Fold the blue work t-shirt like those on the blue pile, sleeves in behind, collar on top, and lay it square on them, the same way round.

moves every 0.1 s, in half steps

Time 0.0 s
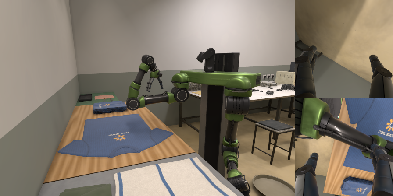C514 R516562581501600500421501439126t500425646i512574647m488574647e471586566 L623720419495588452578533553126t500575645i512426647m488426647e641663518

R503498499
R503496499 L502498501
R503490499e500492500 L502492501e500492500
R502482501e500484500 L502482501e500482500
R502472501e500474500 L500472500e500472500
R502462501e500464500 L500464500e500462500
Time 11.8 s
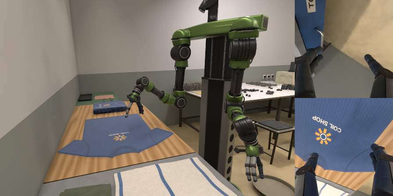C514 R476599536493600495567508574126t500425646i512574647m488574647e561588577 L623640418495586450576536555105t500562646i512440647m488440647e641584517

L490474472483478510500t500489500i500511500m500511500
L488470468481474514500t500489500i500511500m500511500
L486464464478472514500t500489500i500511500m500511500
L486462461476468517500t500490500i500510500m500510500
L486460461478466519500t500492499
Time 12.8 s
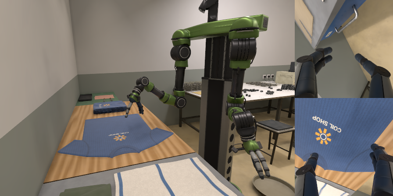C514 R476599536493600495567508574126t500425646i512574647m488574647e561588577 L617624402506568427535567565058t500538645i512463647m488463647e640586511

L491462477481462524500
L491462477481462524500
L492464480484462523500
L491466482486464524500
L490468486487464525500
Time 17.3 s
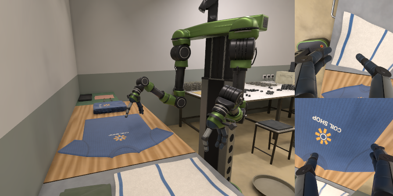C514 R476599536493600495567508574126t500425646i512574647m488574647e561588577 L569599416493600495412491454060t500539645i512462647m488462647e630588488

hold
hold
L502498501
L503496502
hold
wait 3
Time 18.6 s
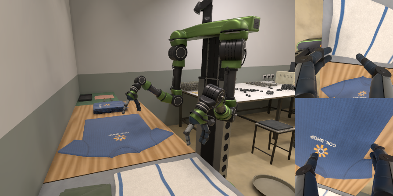C514 R468599561493600496573508567126t500425646i512574647m488574647e557588591 L550599432492600496408491462060t500539645i512462647m488462647e620588498

L500496507 B493438445
B493435442
B493436442
B493439445
B494445450
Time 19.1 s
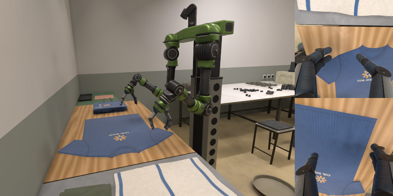C514 R458599619492600497585508551126t500425646i512574647m488574647e552588630 L513598477491600497402491481060t500539645i512462647m488462647e594588526

B495454458
B497466469
B498479481
hold
hold
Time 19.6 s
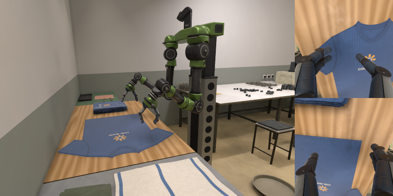C514 R458599642492600497589509544126t500425646i512574647m488574647e552588649 L501598496491600497401491489060t500539645i512462647m488462647e584588541

hold
hold
hold
R501500506
hold
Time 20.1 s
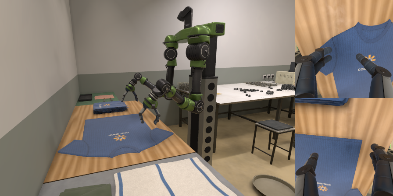C514 R458599642492600498589509544126t500425646i512574647m488574647e552588648 L501598495491600498401491489060t500539645i512462647m488462647e584588541

hold
hold
R501500498t500506500i500494500m500494500 L501500498
R500502500t500512500i500488500m500488500 L500502500
R498506496t500511500i500489500m500489500 L497506501
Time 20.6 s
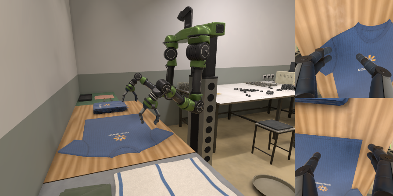C514 R457599641492600498589508544113t500434646i512564647m488564647e552588648 L501599495491600498401491489060t500539645i512462647m488462647e584588541

R496510495t500511499i500490499m500490499 L496510499
R494514491501500498500t500511500i500489500m500489500 L492514497501500498500
R492518490t500511500i500489500m500489500 L492518494
R490522486501500496500t500512500i500488500m500488500 L487524494501500496500
R490526486t500511500i500489500m500489500 L487530494
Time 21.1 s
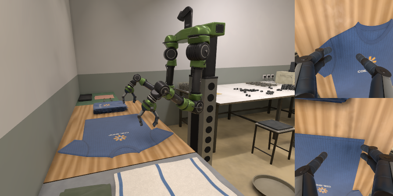C514 R456603639493600498589507544079t500451646i512548647m488548647e552588648 L499602494493600498401493489060t500539645i512462647m488462647e583588540

R489530485t500511500i500489500m500489500 L486534493501498496500
R489534485501502498500t500504500i500497500m500497500 L487536494
R489536485502502497500t500515498i500489499m500489499 L487536494502498497500
R490538486t500502500i500498500m500498500 L489538495
R492538487501500496500t500513498i500489499m500489499 L489540495501500496500
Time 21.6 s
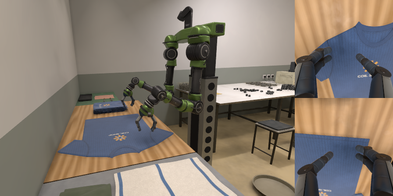C514 R453610636496600499590504544056t500464645i512537646m488537646e551588648 L496610493495600499401495488060t500539645i512462647m488462647e582588540

R492540490t500496500i500501500m500501500 L489540495
R492542490501500496500 L491542496501500496500
R494542491 L491542496
R494544491502500497500 L493544495501498496500
R495544494 L495544497
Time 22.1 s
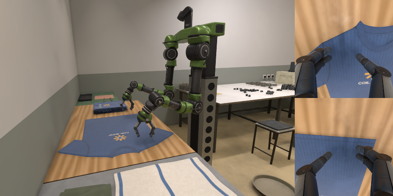C514 R452618634498600500590501544059t500461645i512537646m488537646e550588648 L494618492498600500401498488060t500539645i512462647m488462647e581588539

R496542495499500497500 L497544498501498496500
R498542496499502497500 L498542499
R499538497 L498538499
R498534499501502498500 L500534500501500498500
R500528500501500498500 L500528500
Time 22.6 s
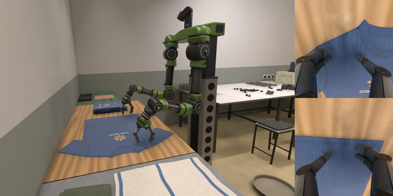C514 R451628633501600500590499543059t500461645i512537646m488537646e550588648 L493628492501600501401501487060t500539645i512462647m488462647e582588539

R500522500501500498500 L500522500
R502514501 L500516500
R502508501 L502510501498500499500
R502504501
hold
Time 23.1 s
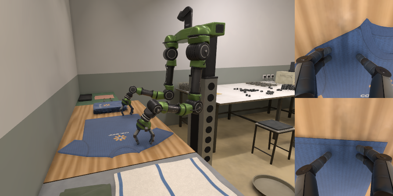C514 R451630633501600501590498543059t500461645i512537646m488537646e550588648 L493631491502600500401502487060t500539645i512462647m488462647e582588539

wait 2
R503500499
R503502499 L502502501
R503506499
R502508501 L502504501
R502508501
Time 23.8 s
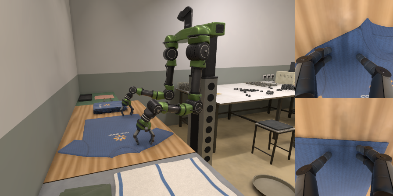C514 R451632633501600501590498543059t500461645i512537646m488537646e551588648 L493631492502600500401502487060t500539645i512462647m488462647e582588539

R502508501 L502502501
R502506501 L502502501
R502508501 L502504501
R502508501
R502508501
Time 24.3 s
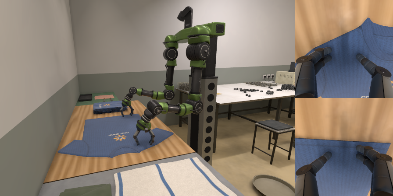C514 R451633633501600501590499543060t500461645i512538646m488538646e551588648 L493632492502600500401502487060t500539645i512462647m488462647e582588539

Rt500500501 L500502500
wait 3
Ri500500501m500500501
L502502501
hold
L502504501
R503506499t500499500
L502504501
hold
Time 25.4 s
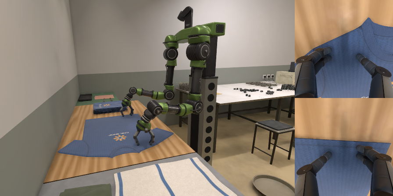C514 R450633633501600501590499543059t500461645i512538647m488538647e551588648 L493632492502600500401502487060t500539645i512462647m488462647e582588539

Lm500500499
hold
Rt500498500
L502504501i500500499m500501500
hold
Lm500501501
hold
Rm500501500 Li500501501
Rt500503500i500497500m500497500 Lt500496499i500503500m500503500
Rt500510499i500492499m500492499 Lt500488498i500509499m500509499
Rt500517497i500487498m500487498 Lt500481496i500514498m500515498
Rt500517497i500486498m500486498 Lt500483496i500514498m500515498
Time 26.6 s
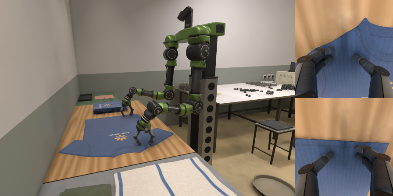C514 R451633633502600501590498543045t500469644i512532646m488532646e551588648 L493633492502600500401502487043t500529644i512469645m488468645e582588539

R502504501i500489499m500489499 L503504499t500489498i500510499m500511499
Rt500505500m500493500 Lt500496501m500506500
R502504501t500501501 Lt500500502i500502501
Ri500499501 L500504500t500502502m500501501
R502506501t500499501m500499501 L500504500
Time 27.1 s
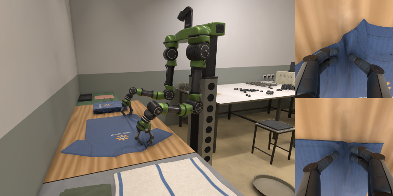C514 R451633633501600501590498543025t500479644i512522645m488522645e551588648 L493633492502600500401502487025t500520643i512479645m488478645e582588539

Rt500498501m500500501 Lt500502501i500499501m500499501
Rt500498501i500501501m500501501 Lt500503501i500498501m500499501
Rt500495501i500504501m500504501 Lt500506501i500496501m500496501
Rt500492501i500508501m500508501 Lt500509502i500492502m500493502
Rt500491501i500509501m500509501 Lt500510502m500492502
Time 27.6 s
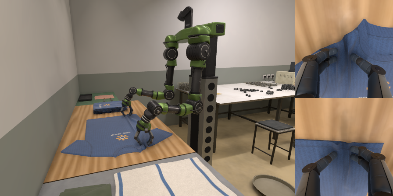C514 R450633633501600501590499543033t500474645i512525645m488524645e551588648 L493633491501600500401501487033t500525644i512475646m488476646e582588539

Rt500492501i500509501m500509501 Lt500509501i500492501m500492501
Rt500493501i500507501m500508501 L503506502t500508501i500493501m500492501
R503506499t500494501i500506502 L503504502i500493501m500493501
Ri500506502m500506502 Lt500505501m500494501
Rt500503500i500500501m500499501 Lt500498500i500502500m500501500
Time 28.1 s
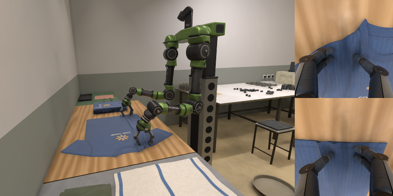C514 R450633633501600501590499543046t500467645i512530646m488531646e550588648 L493632492501600500401501487047t500533645i512469647m488469646e582588539

R504506501t500513497i500492499m500491499 L502506501t500488497i500510498m500509498
Rt500522493i500485496m500484496 Lt500479494i500517496m500517496
Rt500521493i500483496m500482496 L503504499t500477492i500518495m500519495
Rt500514496i500487497m500487497 Lt500483494i500515496m500515496
R502502501t500504501i500494500m500494500 L503500499t500494499i500507499m500507499
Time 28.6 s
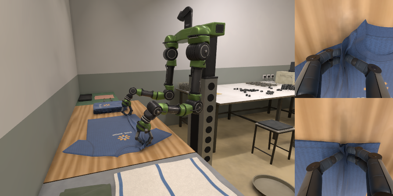C514 R451633633502600501590498543006t500490639i512514643m488514643e551588648 L493633492502600500401502487005t500509638i512487642m488487642e582588539

R502502501t500498503i500499501m500499501 L502502501t500502503i500501502m500501502
R502504501t500496503i500501502m500501502 Lt500504504i500499503m500499503
Rt500496503i500502502m500502502 L502504501t500504503i500498502m500498502
R502506501t500496502i500503502m500503502 Lt500503503m500497502
Rt500496502i500503502m500503502 Lt500503502i500497502m500497502
Rt500496502i500503502m500503502
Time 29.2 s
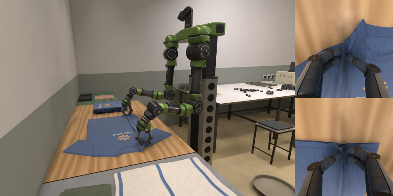C514 R451633633501600501590499543009t500486643i512513644m488513644e551588648 L493633491501600500401501487009t500514643i512488645m488487644e582588539

Rt500496502i500504502m500504502 L502508501t500504502i500496502m500496502
Rt500494502i500506502m500506502 Lt500506502i500494502m500494502
R502506501t500491502i500509502m500509502 L502506501501500498500t500509502i500491502m500491502
Rt500490502i500509502m500509502 Lt500510502i500490502m500490502
Rt500490502i500509502m500509502 Lt500510502i500490502m500490502
Rt500492502i500508502m500508502 L503506502t500509502i500491502m500492502
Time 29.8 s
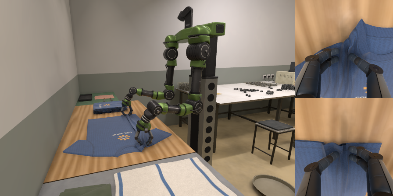C514 R450633633501600501590499543022t500479644i512519645m488519645e551588648 L493633491501600500401501487022t500520644i512481646m488481645e581588539

R503506499t500493502i500507502m500508502 Lt500508502i500492502m500493502
Rt500494502i500507502 L503506502t500507501m500494501
Rt500501500i500500501m500499500 Lt500499500i500501500m500501500
Rt500510497i500492498m500492498 L502506501t500489497i500508498m500508498
R503506499t500518494i500486496m500486496 Lt500481493i500515495m500514496
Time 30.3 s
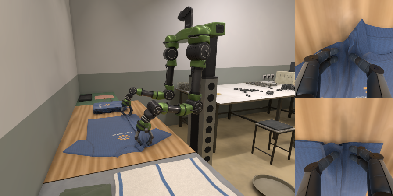C514 R451633633501600501590499543020t500482644i512519645m488519645e551588648 L493633492502600500401502487021t500519644i512481645m488481645e582588539

Rt500518493i500485496m500485496 Lt500478491i500518494m500517494
R502502501t500517492i500486495m500485495 Lt500482492i500516495m500516495
R502502501t500509497i500492498m500491498 L503500499t500490497i500509498m500510498
R503504502t500502501i500497500m500496500 L503502499t500494499i500506499m500506499
Rt500499502i500500501m500499501 L503504499t500497500i500503500m500503500
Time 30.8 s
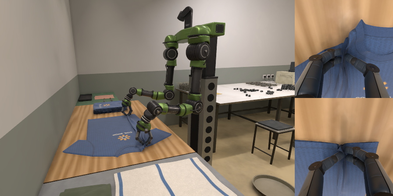C514 R451633633501600501590499543001t500492641i512510644m488510644e551588648 L493633492502600500401502487002t500509641i512490644m488489644e582588539

R502506501t500498502i500500501m500500501 Lt500499501i500501501m500501501
Rt500497502i500502501m500501501 Lt500501501i500500501m500500501
Rt500497502i500502502m500502502 L502506501t500502502i500499501m500499501
Rt500497502i500503502m500503502 Li500498501m500498501
R502508501t500497502 Lt500502501
R502508501t500496502i500504502m500504502 Lt500503502i500497502m500497502
Rt500498501i500503501m500502501 Lt500502501
R502506501t500502499i500499500m500499500 L503506499t500496499i500502500m500502500
Rt500506498i500496499m500496499 L503506499t500490496i500507498m500506498
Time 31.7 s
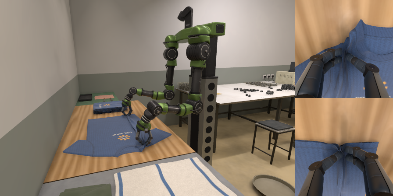C514 R451633633501600500590499543004t500489643i512510644m488510645e551588648 L493633492502600500401502487005t500512644i512490645m488489645e582588539

hold
Rt500511495i500492497m500492497 Lt500485493i500511496m500511496
Rt500517491i500487495m500487495 Lt500482490i500514494m500514494
Rt500521487i500483492m500483492 L502504501t500477487i500518492m500518492
Rt500522487i500483492m500482492 Lt500476486i500519491m500518492
Ri500483492
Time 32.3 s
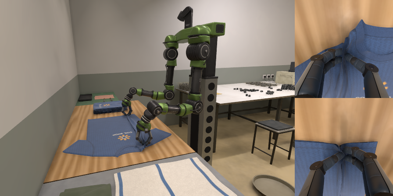C514 R451633633501600501590499543000t500493642i512507644m488507644e551588648 L493633492502600500401502487002t500509643i512491644m488491644e582588539

R502506501m500483492 L502506501
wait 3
Lm500518491
hold
hold
R500504500 L500504500
R500502500 L500502500
R498498499 L498498499
R497494498 L497494498501500503500
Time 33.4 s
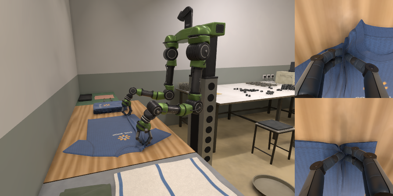C514 R450633633501600501590498543000t500493642i512507644m488507644e551588648 L493633491502600500401502487001t500509643i512491644m488491644e581588539

R494488498499500502500 L494488498
R491482499 L492482497
R489476498499500504500 L488476497498500503500
R485470497 L486470495
R480464494499500504500 L480466494499500504500
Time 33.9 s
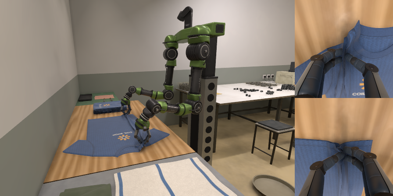C514 R448629633500600500590500543000t500493642i512507644m488507644e549588648 L490629491500600500401500487001t500509643i512491644m488491644e580588538

R473458494 L477460491499500504500
R470454491498500503500m500483491 L469456489499500504500
R465450491497500505500 L466450489498500506500
R462448488498500506500 L462448488
R459444489498500506500 L460444487498500506500
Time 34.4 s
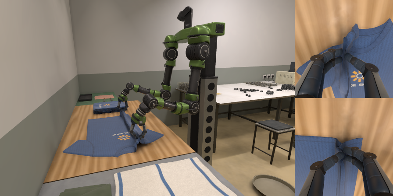C514 R442621631497600499590503543000t500493642i512507644m488507644e542588647 L484621489497600499401497487001t500509643i512491644m488491644e575587535

R456442487 L456442487
R451440486499500504500 L452440484499500504500
R448438484499500504500 L448436484498500506500
R445436484498500506500 L446436483
R442432485 L442432482498500506500
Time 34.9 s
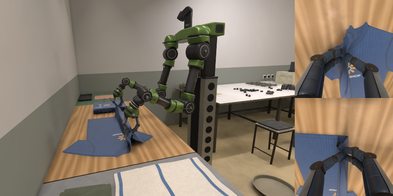C514 R430607627493600498590507543000t500493642i512507644m488507644e531585645 L473607485493600498401493487001t500509643i512491644m488491644e564585529

R439430483497500505500 L440430481
R435426482497500505500 L436428480498500506500
R433426481498500506500 L433426478498500506500
R431424480 L430424479498500506500
R431426480499500504500 L430424479498500506500
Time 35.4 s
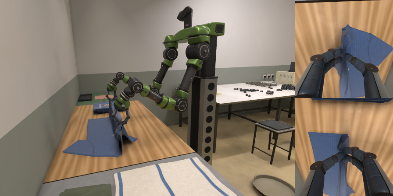C514 R416593623490600497590510543000t500493642i512507644m488507644e515579643 L458592481490599497401490487001t500510643i512491644m488491644e550579522

R433428478 L433428481
R438432481498500506500 L438432481499500504500
R445440484 L446440483
R451448486 L452446484499500504500
R461456490 L462456488
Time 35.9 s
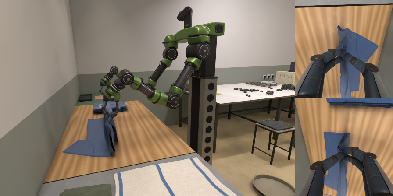C514 R403580620488599497590512543000t500493642i512507644m488507644e501571640 L446580477488599497402487487001t500510643i512491644m488491644e538571516

R468464490499500502500 L468464490
R477474494 L478474493499500502500
R486482495 L486482495
R494490498499500502500
L498494499499500502500
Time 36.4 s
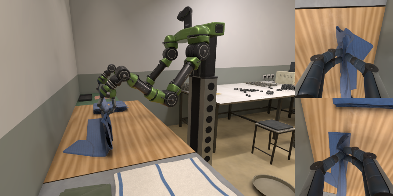C514 R399576618487599496589513543000t500493642i512507644m488507644e496567639 L442576476487599497402487487001t500510643i512491644m488491644e533567514

L502496501
hold
hold
hold
hold
